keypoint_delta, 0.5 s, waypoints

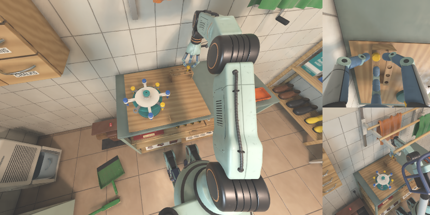R 196 494 632, 0 100 1, -25 1 -97, 35, tips 0 -26 146, 22 12 146, -22 13 146. Base. Camera 596, 0 87 50, 100 0 0

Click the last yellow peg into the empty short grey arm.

R498518500501501505499501496t500500499i500500500m500500500 B500500500
